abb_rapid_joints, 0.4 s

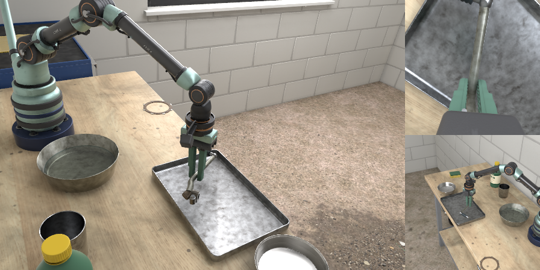R joints 55 54 66 60 -90, 307 -440 62, 0 0 -100, 58 -82 0, 13. Camera -48 -1026 619, 45 72 -54, 87 -49 7
MoveAbsJ [55.1,54.2,66.2,59.6,-90.2], vmax, fine, tool0;
g_MoveTo 12.9;

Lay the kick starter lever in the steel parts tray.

MoveAbsJ [57.0,64.3,49.6,65.4,-94.5], vmax, fine, tool0;
g_MoveTo 0.0;
